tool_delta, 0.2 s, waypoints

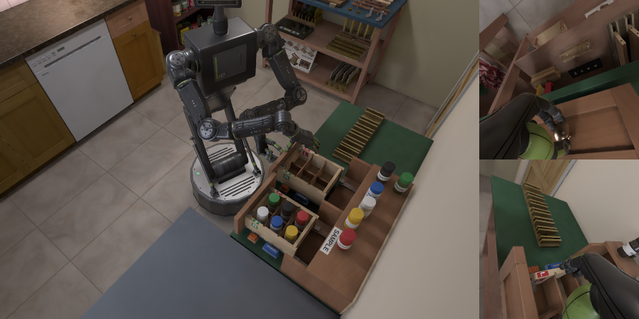R 257 1052 865, -1 100 0, 99 1 13, 96, tips 16 -13 123, 21 106 124, 4 106 125, -13 107 122, -28 104 102. L 177 1119 887, 82 0 -58, 20 -94 29, 22, tips 16 -34 125, 23 -73 126, 3 -69 123, -10 -40 66, -21 -39 60. Base. Camera 1213, 0 79 61, 100 1 0

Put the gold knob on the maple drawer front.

R501499503499500500500t502503501i500500500r500500500 L501497502500500498486t500498500i500502500m500502500r500500500l500500500 B500500500
